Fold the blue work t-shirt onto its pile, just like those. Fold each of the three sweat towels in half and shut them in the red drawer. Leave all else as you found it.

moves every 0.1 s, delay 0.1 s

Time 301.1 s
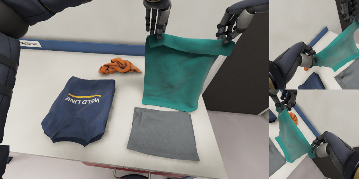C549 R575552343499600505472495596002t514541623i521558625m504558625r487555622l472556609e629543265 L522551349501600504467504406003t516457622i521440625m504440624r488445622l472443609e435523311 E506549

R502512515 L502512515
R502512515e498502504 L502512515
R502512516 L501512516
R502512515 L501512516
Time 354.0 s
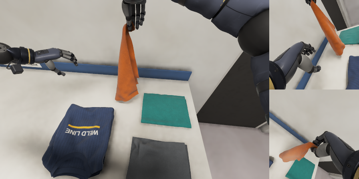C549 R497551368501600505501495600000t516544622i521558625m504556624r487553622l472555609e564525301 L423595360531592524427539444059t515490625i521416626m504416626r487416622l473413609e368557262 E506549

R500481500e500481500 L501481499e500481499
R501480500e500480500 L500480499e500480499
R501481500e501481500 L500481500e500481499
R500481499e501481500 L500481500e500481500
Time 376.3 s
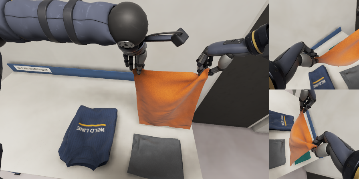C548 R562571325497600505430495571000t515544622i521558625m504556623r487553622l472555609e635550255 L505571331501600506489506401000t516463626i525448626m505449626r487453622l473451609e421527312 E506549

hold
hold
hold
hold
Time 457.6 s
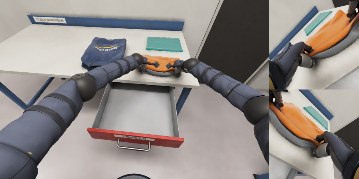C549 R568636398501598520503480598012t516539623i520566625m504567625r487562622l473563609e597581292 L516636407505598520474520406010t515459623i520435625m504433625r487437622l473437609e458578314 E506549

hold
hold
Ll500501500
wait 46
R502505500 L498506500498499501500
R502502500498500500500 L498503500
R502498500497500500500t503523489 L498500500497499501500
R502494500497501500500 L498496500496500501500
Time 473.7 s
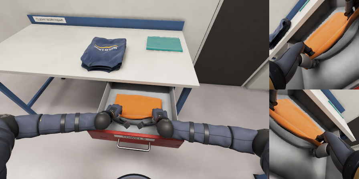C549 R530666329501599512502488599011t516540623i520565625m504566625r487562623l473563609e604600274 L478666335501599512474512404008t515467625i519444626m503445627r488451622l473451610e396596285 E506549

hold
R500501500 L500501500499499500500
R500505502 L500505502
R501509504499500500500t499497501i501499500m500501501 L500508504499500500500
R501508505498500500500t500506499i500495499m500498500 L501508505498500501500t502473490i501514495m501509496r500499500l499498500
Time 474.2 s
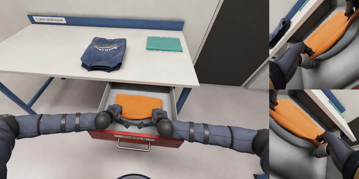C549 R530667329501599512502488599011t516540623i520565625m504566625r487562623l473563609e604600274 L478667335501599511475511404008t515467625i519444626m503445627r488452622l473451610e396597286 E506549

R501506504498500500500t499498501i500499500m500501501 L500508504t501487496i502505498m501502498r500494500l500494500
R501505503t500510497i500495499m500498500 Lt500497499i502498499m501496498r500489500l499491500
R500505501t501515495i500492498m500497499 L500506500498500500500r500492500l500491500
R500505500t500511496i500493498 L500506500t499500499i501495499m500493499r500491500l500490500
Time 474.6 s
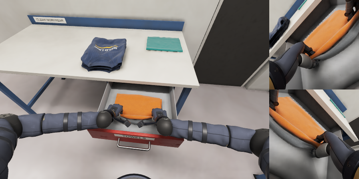C549 R531668331501599510502490599014t516536624i521565625m504565625r487561622l473563609e603601275 L478668337501600510475510404012t516468625i521441626m504442626r488444622l472444609e398597287 E506549

R500505499498500500500t499500499i500498499m500499500r500503499l500503500
Rt499493500i500501500m500500501r500504499l500505500 L500505499t498503499i500493500m500491500r500490500l500493500
R500504498t499491500i500502500m500501500r500506500l500506500 L500504498i500493500r500492500
R500504497t499490500i500504501m500504501r500507500l500506500 L500503498499500500500t499506498i500490500m500490500r500489500l500494500
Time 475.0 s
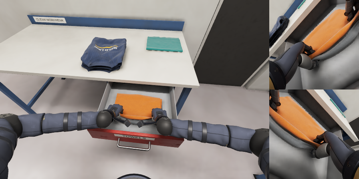C549 R531668331502600510502490599019t515531624i521565625m504565625r487564621l473566609e603601275 L478668336501600509475509404020t515471624i521437624m504436624r488436621l473434609e397597287 E506549

R500504497t500492500i500504501m500504501r501507500 L500503498t499506499i500490501m500491501r500491500l500495500
R500504497498500501500t500493500i500507501m500507501r501509500l500505500 Lt500508499i500489501m500489501r500490500l500494500
R500504497t500497500i500507500m500507501r501508500 L500502498t500507501i500488500m500489501r500490499l500493500
R499504497t500497500i500509500m500510501r500509500l500506500 L500502498t501504501m500491501r500492500
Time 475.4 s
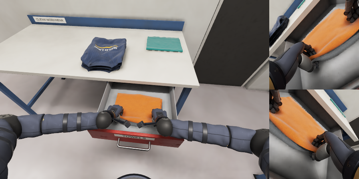C549 R531668330501600509502491600032t515522624i521569626m504569625r488571621l473571609e604601275 L478668335501600509475509404034t514477623i521428625m504427624r488426621l473429610e397597286 E506549

R499503496498500500500i501508500l500504500 L500502497498500500500t501505501i500490500m500491501r500492500l500494500
R499499493496500500500t500495500i501510499m501510500r499507500l500506500 L500498494496500500500r500500501
R499494491495500501500m501508500r499501500 L500492491495500501500t500505500i500493500m499493500r500500501l500494500e497491504
R498488491494499501500t500494500i500508499m500509499r500501500l500505500 L500487491494501501500
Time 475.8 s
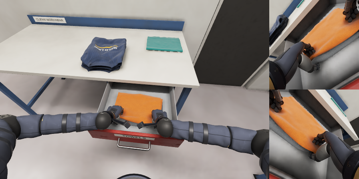C549 R530667327501600506502494600048t515518624i521581625m504580625r488582621l472579609e604600274 L478668333500600505475505403053t515483624i521415625m504415625r488418621l473421610e396596286 E506549

R498482492495499501500i500505500m500506500l500504500 L500482492495501501500t500503500i501499500m500498500
R499478495i500500501m500501500 L500478495i500504501m500504501
R500476499500500500500t500498500i500496501m500496501l500502500e504489506 L500476499500500500500t500498500i500503501m500500501r500501500
R500474503501500499500e503488508 L500474503501500499500t500491499i500505500m500501500
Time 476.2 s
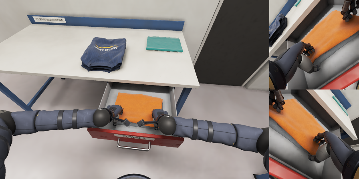C549 R530660324500600501501499600057t515513624i521585625m505586625r488581621l472583609e607596275 L478660329499600500474500403057t515487624i521415625m504414625r488419622l473417610e394591288 E506549

R500473504502500499500e503489506 L501473504502500499500t500501500i500501500m500501500r500499500l500499500
R500472504502500500500e503489505 L501472505502500500500t500504500i500502500m500505500
R501472505502500500500e503488506 L501472505502500500500
R501474506 L501473506502500500500
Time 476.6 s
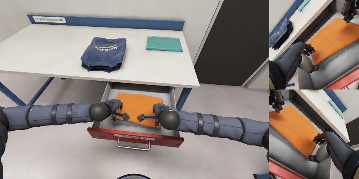C549 R530649325501600504502496600055t515513624i521582625m504582626r488582621l472584609e608592277 L478649331500600503474503403054t515485624i521417625m504416625r488418622l473416610e393588289 E506549

R501475507501500500500t500499500r500501500 L501476507
R501477509501500500500 L502477509501500500500
R503478511502500500500 L503477511m500499500e502488508
R504478513 L504478513502500500500e504488509
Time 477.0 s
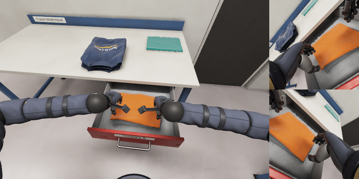C549 R531637329501600506502494600055t515512624i521582625m504582626r488582621l472584609e609586280 L479637335500600505475505403055t515488624i521418625m504419626r488418622l473416610e393582292 E506549

R505479515501500500500 L505479515
R505479517 L505480517501500500500
R506480518501500499500l500501500 L506480518501500500500t500501500r500499500l500499500
R506481519502500499500 L506481518501500500500
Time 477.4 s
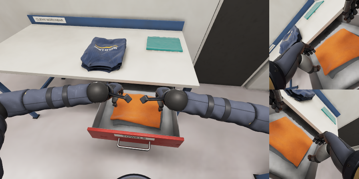C549 R533627336501600508501492600056t515512624i521582625m504582626r488582621l472584609e609582282 L481628342500600507475507404055t515488624i521418625m504418626r488418622l473416610e396579296 E506549

R506484517 L506483517502500499500
R505488514501500500500 L504488514
R503493509 L503492509
R501496504 L502497504
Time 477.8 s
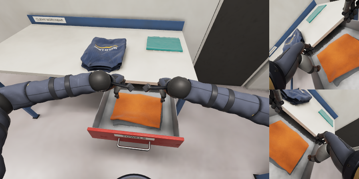C549 R535621343502600509501491600056t515512624i521582625m504582626r488582621l472585609e610579283 L483621349501600509475509404056t515488624i521418625m504418626r488417622l473415610e398577298 E506549

hold
L500500500
R500500500
R501500501e502497500 L500500500
R505499503e505496498 L504499503
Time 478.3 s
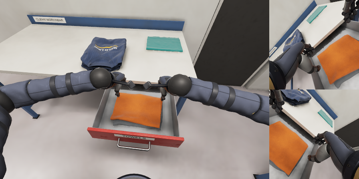C549 R535621344501600509501491600056t515512624i521582625m504582626r488582621l472585609e610578283 L483621349501600509475509404056t515488624i521418625m504418626r488417622l473415610e398577299 E506549

R511498506i500499500m500499500l500499500e507495496 L510498506t500499500m500501500r500501500l500501500
R519498511 L519497511
R526497516501499501500t500501500r500499501l500498500 L525496516r500502500l500502500
R531496520i500499500 L528496520i500501500m500501500e527497517
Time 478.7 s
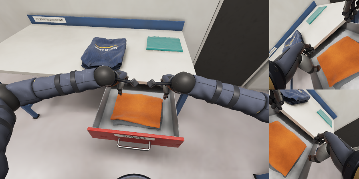C549 R542620347501600509501490600055t515512624i521581625m504581626r488582621l472584609e614576280 L489620353501600509475509404055t515488624i521418625m504418626r488418622l473416610e406577304 E506549

R532496522r500498500 L529496522
R530497523t501505500i500497500m500498500 L529497523501500499500t500495500i500503500m500502499r500501500
R528498524t500502500i500498500r500498500l500499500 L527498524t500498500i500502500m500502500r500501500l500501500
R527498525500499501500t500506500i500497500m500497500 L525498526t500494500i500503500m500502500
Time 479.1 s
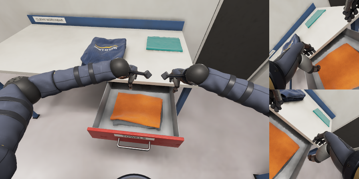C549 R555618357501600510501490600051t515514624i521580625m504580626r488580621l472583609e618573277 L502618363502600509475509404051t515486624i521420625m504420625r488419622l473417610e419576310 E506549

R526499526t500501500i500499500m500499500l500499500 L525499527t500501500i500500501m500499500r500502500l500501500
R525500527t500499500e499494503 L524500527t500501500i500501500m500501500r500501500
R524501528t500499500m499499500r500499500l500499500 L523501528t500500501r500502500l500501500
R522502530t500499500 L522502529t500500501
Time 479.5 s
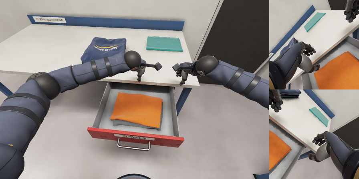C549 R566618369499600510500490600048t515516624i521578625m504579626r488579622l472582609e618571277 L512618375502600509475509404049t515485624i521421626m504421625r488421622l473418610e433576314 E506549

R521503531t500501500i500499500l500499500 L521502530t500499500i500501500l500501500
R521503532 L520503532m500501500e535493504
R520504532m500499500r500499500l500499500 L520504533t500499499r500501500l499501500
R518504531 L518504532m500501500
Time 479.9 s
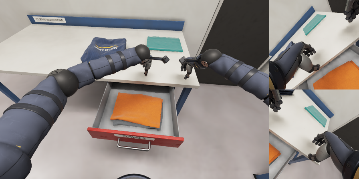C549 R576620383499600509499491600047t515516624i521577625m504578626r488579622l472581609e613571283 L522620388502600509475509404047t515484624i521422625m504422625r488422622l473419610e449573315 E506549

R515504529 L516505529
R511504522 L511505523501501500500
R507503514 L506503515
R503501506 L502500508e512494498
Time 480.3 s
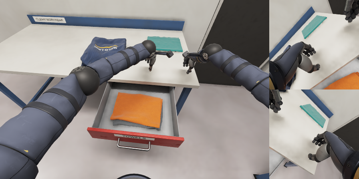C549 R582622394499600509500491600046t515516624i521577625m504577626r488578622l472580609e606572288 L528622399502600509474509404046t515483624i521423625m504423625r488422622l472420610e465571313 E506549

hold
hold
R500500500
hold
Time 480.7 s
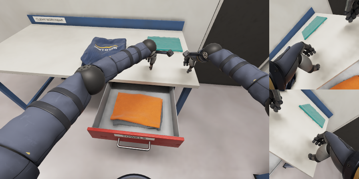C549 R582622395499600510500490600046t515516624i521577625m504577626r488578622l472580609e605572289 L528621401502600510474510404046t515483624i521423625m504423625r488422622l472420610e466570314 E506549

hold
B506500500
B515500500
B526500500
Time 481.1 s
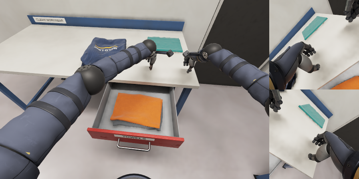C549 R582621395500599510500490599046t515516624i521577625m504577626r488578622l472580609e606572290 L528621401502599510474510404046t515483624i521423625m504423625r488422622l472420610e466570315 E506549

R500503503500500500500 B536500500
B545500499
B552500499
B558500500
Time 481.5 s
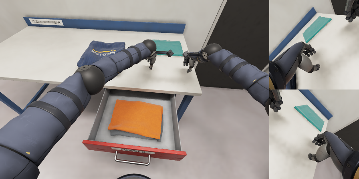C549 R582621395500599511500489599046t515516624i521577625m504577626r488578622l472580609e606572289 L528621401502600510474510404046t515483624i521423625m504423625r488422622l472420610e466570314 E506549

B561500500
B562500500
B562500500
B560500500
